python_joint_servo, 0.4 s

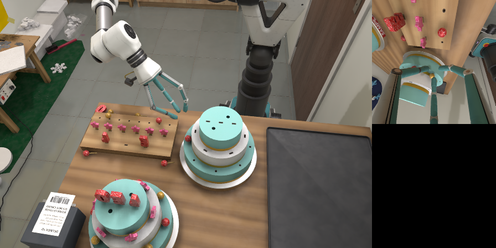R joints 97 85 -95 110 -60 62 38, 482 -240 933, 17 60 -78, -94 35 7, 30, tips 0 -22 200, 18 10 200, -19 11 200. Torso joints 271. Base. Camera 1039 -29 1638, -58 -20 -79, -27 96 -4
arm.servo_j([1.692, 1.476, -1.666, 1.916, -1.041, 1.088, 0.659])
arm.gripper.move(0.030)
arm.move_thumb(0.000, -0.022, 0.200)
arm.move_index(0.018, 0.010, 0.200)
arm.move_middle(-0.019, 0.011, 0.200)
torso.move(0.271)
base.move(0.000, 0.000, 0.000)

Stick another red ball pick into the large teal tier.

arm.servo_j([1.829, 1.218, -1.782, 1.557, -1.169, 1.580, 0.832])
arm.move_thumb(0.000, -0.021, 0.200)
